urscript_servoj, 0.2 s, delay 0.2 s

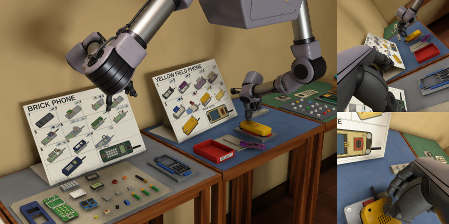R joints -21 4 86 -35 -47 74, 304 -369 58, 0 1 -100, 62 -79 -1, 18, tips 15 30 124, 22 63 125, 5 63 125, -11 40 66, -27 38 59. L joints -18 53 125 89 -68 -58, 319 281 293, 0 -17 -99, -18 97 -17, 96, tips 15 12 123, 26 -105 124, 5 -106 125, -16 -106 122, -40 -102 103. Torso joints 736. Base. Camera -834 987 767, 73 -58 -36, -63 -78 -3
servoj([-0.3677, 0.0677, 1.4995, -0.6118, -0.8251, 1.2965]) # right
rq_move(206) # right
set_thumb([0.015, 0.030, 0.124]) # right
set_index([0.022, 0.063, 0.125]) # right
set_middle([0.005, 0.063, 0.125]) # right
set_ring([-0.011, 0.040, 0.066]) # right
set_little([-0.027, 0.038, 0.059]) # right
servoj([-0.3094, 0.9284, 2.1803, 1.5621, -1.1917, -1.0154]) # left
rq_move(0) # left
set_thumb([0.015, 0.012, 0.123]) # left
set_index([0.026, -0.105, 0.124]) # left
set_middle([0.005, -0.106, 0.125]) # left
set_ring([-0.016, -0.106, 0.122]) # left
set_little([-0.040, -0.102, 0.103]) # left
set_torso([0.736])
set_base([0.000, 0.000, 0.0000])

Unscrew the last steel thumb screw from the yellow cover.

servoj([-0.1166, -0.0166, 1.3046, -0.6472, -1.4235, 2.0209]) # right
rq_move(207) # right
set_thumb([0.015, 0.031, 0.124]) # right
set_ring([-0.012, 0.040, 0.065]) # right
servoj([-0.3082, 0.9263, 2.1798, 1.5619, -1.1934, -1.0154]) # left
